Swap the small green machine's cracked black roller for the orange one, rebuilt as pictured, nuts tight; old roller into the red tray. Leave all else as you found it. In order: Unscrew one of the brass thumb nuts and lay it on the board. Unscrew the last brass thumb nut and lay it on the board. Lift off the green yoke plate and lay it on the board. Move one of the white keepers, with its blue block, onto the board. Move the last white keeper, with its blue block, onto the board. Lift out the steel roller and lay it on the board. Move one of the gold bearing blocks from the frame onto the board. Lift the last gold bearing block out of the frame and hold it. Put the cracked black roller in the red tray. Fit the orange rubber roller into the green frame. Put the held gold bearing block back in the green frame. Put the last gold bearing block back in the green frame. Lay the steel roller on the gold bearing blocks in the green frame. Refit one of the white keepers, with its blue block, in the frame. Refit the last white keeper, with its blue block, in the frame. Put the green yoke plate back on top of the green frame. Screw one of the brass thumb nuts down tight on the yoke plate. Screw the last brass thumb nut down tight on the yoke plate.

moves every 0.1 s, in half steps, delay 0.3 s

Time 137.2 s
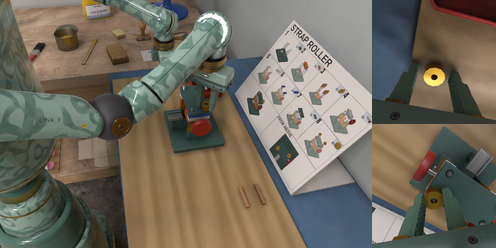C544 R519636402500600499420501560025e468604355 L487669475500600500524500403044e422594498

R499502498499616498500e499500498
R500500500500616500500e500500497
R500500500500618500500e502500499
R500500500500618500500e500502500
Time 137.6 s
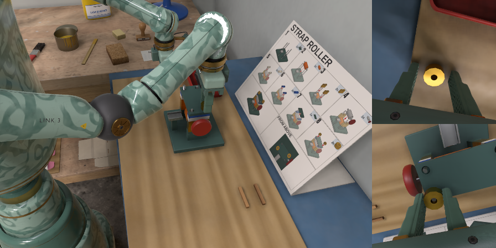C544 R519636402500600500493500600025e467605356 L487669475500600500524500403044e422594498

R500500500500616500500e498500501
R500500500500616500500e498500501
R500500500500616500500e498502501 L500500500
R500500500500616500500e498502501
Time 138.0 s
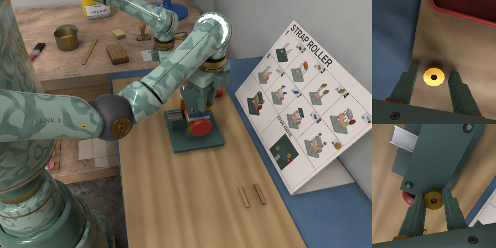C544 R519636402500600500572500570025e467605355 L487669475500600500524500403044e422594498

R500500500500616500500e498502501
R500500500500616500500e498500501
R500500500502616499500e499502498
R500500500502616499500e500500497
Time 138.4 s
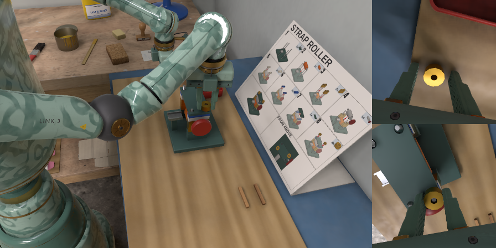C544 R519636402501600500600499491025e467605356 L487669475500600500524500403044e422594498

R502500499500616500500
R502500499500608500514e489504515
R502500499502568499513
R500500500502526499500
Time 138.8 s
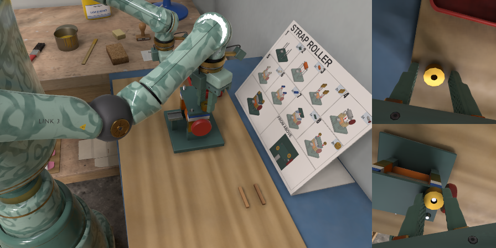C544 R519636402501600500558500419025e467605355 L487669475500600500524500403044e422594498

hold
R498498501500492500500
R498498501500450500500
R500500500500404500500e517494480
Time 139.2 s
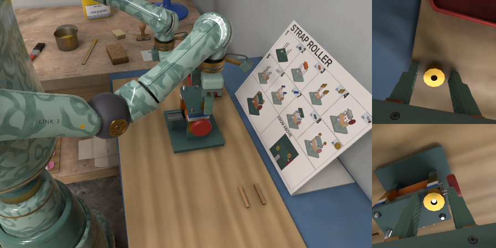C544 R519636402502600500510500400038e465606358 L488669475500600500524500403044e422594498

R500500497500382500500
R499498498500380500500
R497498500500380500500
R498498501500380500500e522488476
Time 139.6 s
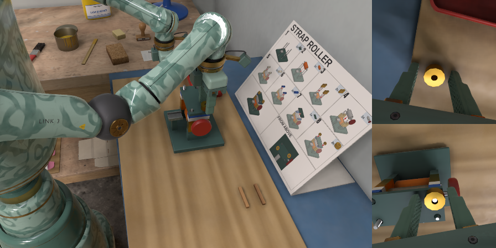C544 R519636402501600500544500410038e467605356 L487669475500600500524500403044e422594498

R500498500500380500500
R499498498500380500500
R499498498500380500500e505496496
R499498498500378500500e498500504
